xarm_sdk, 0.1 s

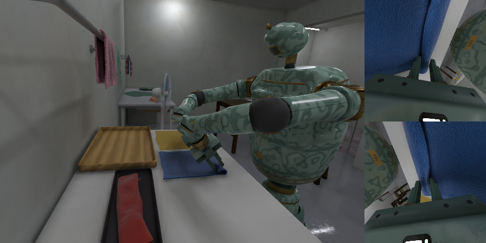R 381 -87 27, -61 1 -79, 79 0 -61, 23. L 382 63 27, -62 -2 -79, -79 -1 62, 23. Base. Camera 693 702 386, -23 -94 -26, -97 22 6
right.set_servo_cartesian([380.7, -86.9, 26.8, -142.1, -0.8, 89.7])
right.set_gripper_position(174)
left.set_servo_cartesian([381.9, 63.2, 27.4, 141.9, -0.3, -88.9])
left.set_gripper_position(178)
base.move(0.0, 0.0, 0.0)

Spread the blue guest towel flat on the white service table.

right.set_servo_cartesian([382.9, -86.9, 27.1, -142.8, -0.8, 89.7])
right.set_gripper_position(175)
left.set_servo_cartesian([383.6, 63.1, 27.2, 142.6, -0.3, -88.9])
base.move(0.0, -0.1, 0.0)
